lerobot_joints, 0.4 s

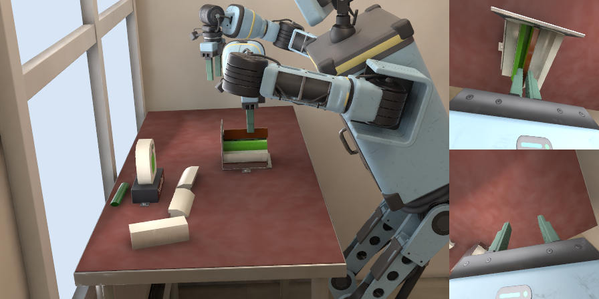R joints 125 69 -78 95 -85 109 -128, 478 -444 1066, 1 1 -100, -41 -91 -1, 56. L joints 131 5 -94 104 -76 84 -82, 369 -58 991, -1 0 -100, -1 -100 0, 8. Torso joints 409. Base. Camera 419 1662 1556, 2 -94 -34, -100 0 -5
{"right_j1.pos": 124.8, "right_j2.pos": 69.1, "right_j3.pos": -78.0, "right_j4.pos": 95.3, "right_j5.pos": -84.6, "right_j6.pos": 108.8, "right_j7.pos": -128.5, "right_grip.pos": 51, "left_j1.pos": 131.0, "left_j2.pos": 4.6, "left_j3.pos": -93.7, "left_j4.pos": 104.3, "left_j5.pos": -76.0, "left_j6.pos": 84.1, "left_j7.pos": -81.9, "left_grip.pos": 7, "t1.pos": 409.4, "forward.pos": 0.0, "left.pos": 0.0, "turn_left.pos": 0.0}

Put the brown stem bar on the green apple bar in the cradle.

{"right_j1.pos": 124.8, "right_j2.pos": 69.1, "right_j3.pos": -78.1, "right_j4.pos": 95.2, "right_j5.pos": -84.6, "right_j6.pos": 108.8, "right_j7.pos": -128.5, "right_grip.pos": 51, "left_j1.pos": 130.1, "left_j2.pos": 4.1, "left_j3.pos": -94.6, "left_j4.pos": 103.5, "left_j5.pos": -77.2, "left_j6.pos": 83.4, "left_j7.pos": -82.3, "left_grip.pos": 0, "t1.pos": 409.4, "forward.pos": -0.1, "left.pos": 0.1, "turn_left.pos": 0.0}
